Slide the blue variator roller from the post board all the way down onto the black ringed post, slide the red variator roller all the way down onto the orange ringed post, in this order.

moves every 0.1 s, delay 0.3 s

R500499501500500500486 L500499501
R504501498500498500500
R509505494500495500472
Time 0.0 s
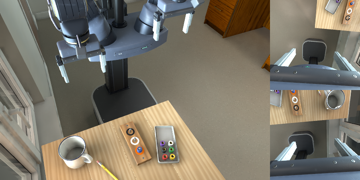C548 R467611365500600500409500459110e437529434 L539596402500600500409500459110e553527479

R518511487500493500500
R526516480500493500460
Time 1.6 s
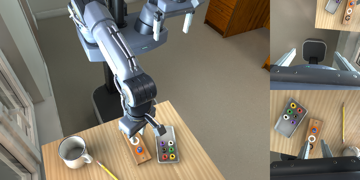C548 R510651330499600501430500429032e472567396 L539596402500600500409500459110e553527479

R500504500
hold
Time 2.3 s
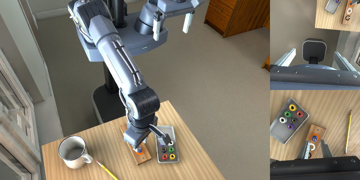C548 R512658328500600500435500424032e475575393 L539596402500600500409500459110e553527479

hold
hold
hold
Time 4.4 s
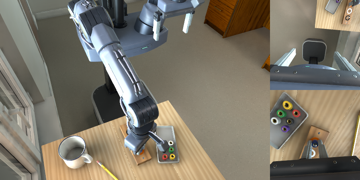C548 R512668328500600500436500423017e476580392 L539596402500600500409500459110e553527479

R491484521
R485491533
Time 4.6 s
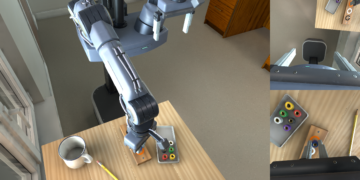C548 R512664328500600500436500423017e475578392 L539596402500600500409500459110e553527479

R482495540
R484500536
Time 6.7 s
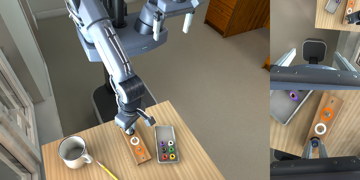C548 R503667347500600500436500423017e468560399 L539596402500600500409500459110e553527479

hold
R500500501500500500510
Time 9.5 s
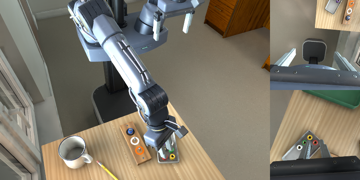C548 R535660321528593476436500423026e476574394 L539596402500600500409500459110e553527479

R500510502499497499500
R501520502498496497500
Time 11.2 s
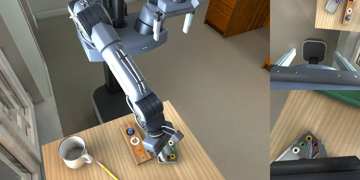C548 R535668321532591475439500421017e475578392 L539597402500600500409500459110e553527479

R499490501
R500483501
R500478502
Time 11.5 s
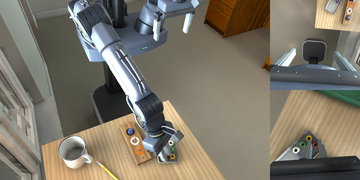C548 R535668321532591475439500421017e475578392 L539597402500600500409500459110e553527479

R496477502
R489478503
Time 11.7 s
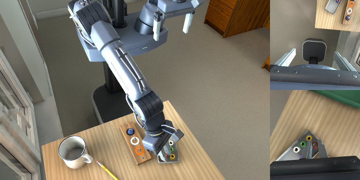C548 R535666321532591475439500421017e475577392 L539597402500600500409500459110e553527479

R477482507
R466485509
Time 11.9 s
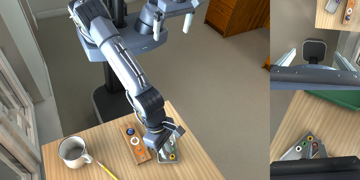C548 R535661322532591475439500421017e474574393 L539597402500600500409500459110e553527479

R460493511
R462498510
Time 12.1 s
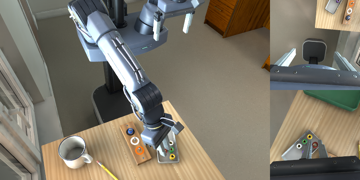C548 R533657322532591475439500421017e472571394 L539597402500600500409500459110e553527479

R470502509
R479504506
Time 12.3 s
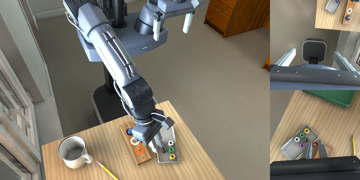C548 R525655324532591475439500421017e467566395 L539597402500600500409500459110e553527479

R489504504
R495502502
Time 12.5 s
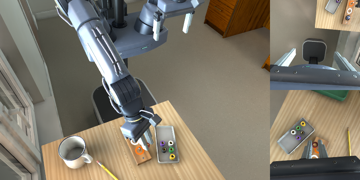C548 R517655326532591475439500421017e461562396 L539596402500600500409500459110e553527479

R499500501
hold
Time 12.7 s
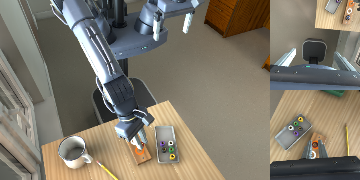C548 R513656327532591475439500421017e458560397 L539597402500600500409500459110e553527479

hold
R500503501
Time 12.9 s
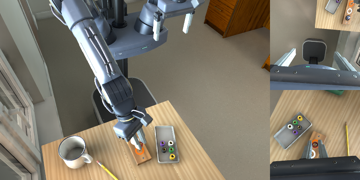C548 R513656327532591475439500421017e457560396 L539597402500600500409500459110e553527479

R500508502
R500509502
R500507502
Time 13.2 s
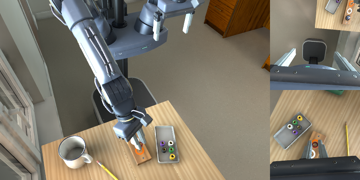C548 R513657327532591475439500421017e457560396 L539597402500600500409500459110e553527479

R500506501
R500506501
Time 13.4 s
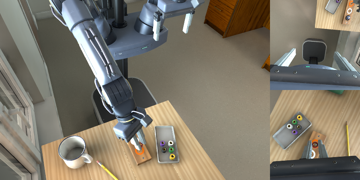C548 R513658327532591475439500421017e457561396 L539597402500600500409500459110e553527479

R500507501
R500508501
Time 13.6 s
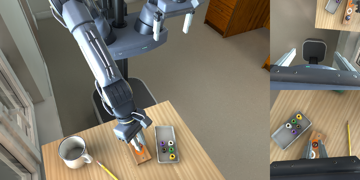C548 R513660327532591475439500421017e457562396 L539597402500600500409500459110e553527479

R500509501
R500507501
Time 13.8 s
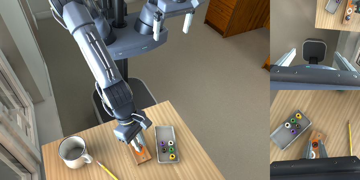C548 R513661327532591475439500421017e457563395 L539597402500600500409500459110e553527479

R500504501
R500501501
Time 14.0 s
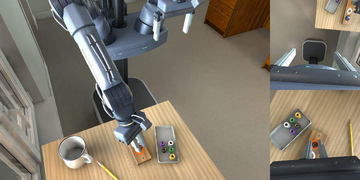C548 R513663327532591475439500421017e458564394 L539597402500600500409500459110e553527479

R500500501
hold
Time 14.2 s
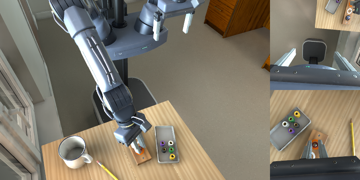C548 R513665327532591475439500421017e458565394 L539597402500600500409500459110e553527479

hold
R500500501500500500515
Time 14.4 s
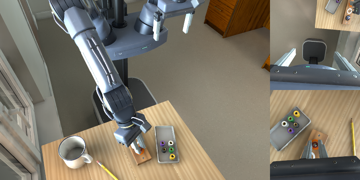C548 R513666327532591475439500421017e458565394 L539596402500600500409500459110e553527479

hold
hold
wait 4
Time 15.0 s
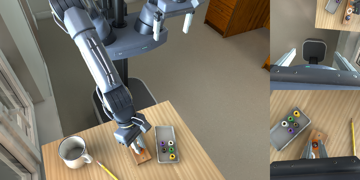C548 R513666327532591475439500421017e458565394 L539597402500600500409500459110e553527479

hold
R500496501
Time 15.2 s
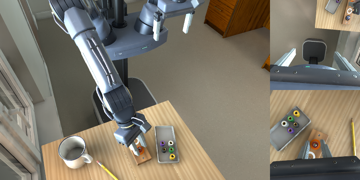C548 R513666327532591475439500421032e458565394 L539597402500600500409500459110e553527479

R500493501
R500487501
R501482501
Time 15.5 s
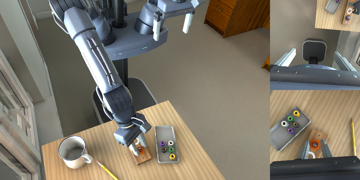C548 R513666327532591475439500421032e458565394 L539597402500600500409500459110e553527479

R500473502500500500519
R498462503
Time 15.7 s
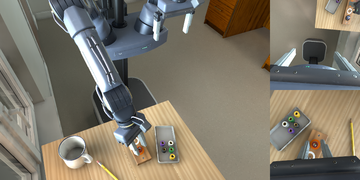C548 R513664327532591475439500421032e458565394 L539597402500600500409500459110e553527479

R495454505500500500538
R492451507
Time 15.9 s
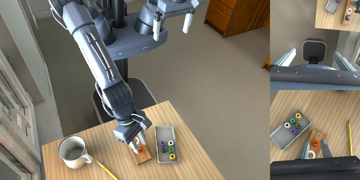C548 R513660327532591475439500421032e457563395 L539597402500600500409500459110e553527479

R491457509
R490466509
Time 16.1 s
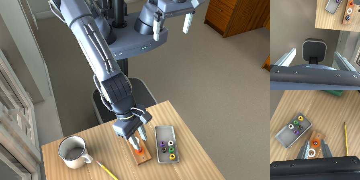C548 R512652328532591475439500421040e456559397 L539597402500600500409500459110e553527479

R492479507
R496491503
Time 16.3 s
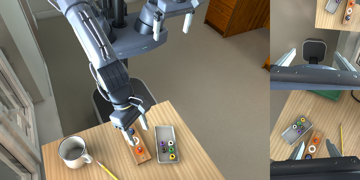C548 R510642329532591475439500421068e454553401 L539597402500600500409500459110e553527479

hold
hold
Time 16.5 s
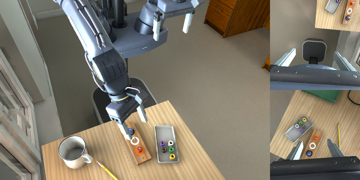C548 R508636331532591475439500421070e451549405 L539596402500600500409500459110e553527479

hold
hold
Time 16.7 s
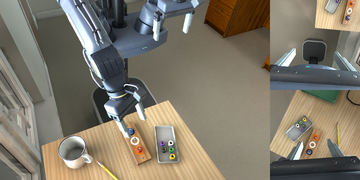C548 R508634331532591475439500421070e450548406 L539597402500600500409500459110e553527479

hold
hold
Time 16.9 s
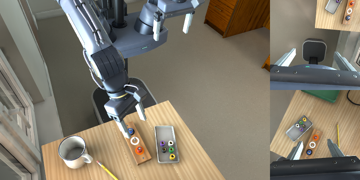C548 R508635331532591475439500421070e450548406 L539597402500600500409500459110e553527479

hold
hold
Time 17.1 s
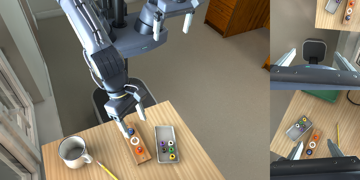C548 R508635331532591475439500421070e450548406 L539597402500600500409500459110e553527479

hold
hold
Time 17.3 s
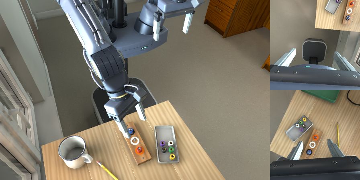C548 R508635331532591475439500421070e450548406 L539597402500600500409500459110e553527479

hold
hold
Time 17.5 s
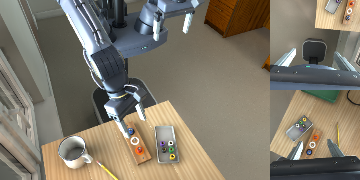C548 R508635331532591475439500421070e450548406 L539597402500600500409500459110e553527479

done
